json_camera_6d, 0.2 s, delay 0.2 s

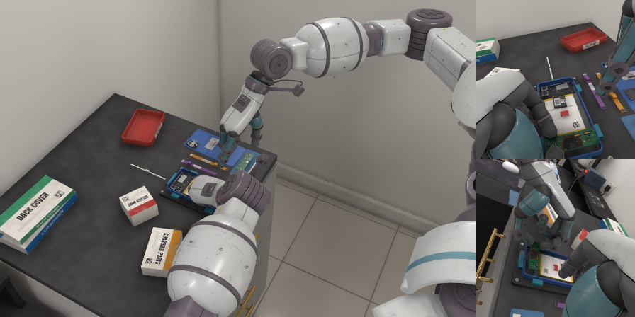R 3 -20 1286, -2 71 71, -74 46 -48, 65, tips 21 2 153, 21 120 156, 9 55 93. L -48 110 1234, 17 38 91, 92 26 -28, 6, tips 24 -38 133, 27 -73 136, 8 -55 82. Base. Camera 1911, 0 -68 -73
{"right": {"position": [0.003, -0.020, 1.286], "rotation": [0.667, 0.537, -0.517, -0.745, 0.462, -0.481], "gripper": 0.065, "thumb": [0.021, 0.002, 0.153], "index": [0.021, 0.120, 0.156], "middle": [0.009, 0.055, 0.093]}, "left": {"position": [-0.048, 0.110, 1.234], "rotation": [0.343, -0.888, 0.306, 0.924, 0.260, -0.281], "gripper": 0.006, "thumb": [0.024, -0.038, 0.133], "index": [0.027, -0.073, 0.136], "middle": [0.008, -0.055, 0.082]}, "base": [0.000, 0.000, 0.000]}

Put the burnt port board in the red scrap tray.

{"right": {"position": [0.006, -0.019, 1.298], "rotation": [0.246, 0.697, -0.674, -0.969, 0.165, -0.183], "gripper": 0.043, "thumb": [0.022, 0.018, 0.143], "index": [0.021, 0.105, 0.155], "middle": [0.009, 0.055, 0.093]}, "left": {"position": [-0.074, 0.087, 1.231], "rotation": [0.364, -0.904, 0.225, 0.911, 0.295, -0.290], "gripper": 0.000, "thumb": [0.025, -0.041, 0.132], "index": [0.027, -0.071, 0.135], "middle": [0.008, -0.055, 0.081]}, "base": [0.000, 0.000, 0.000]}
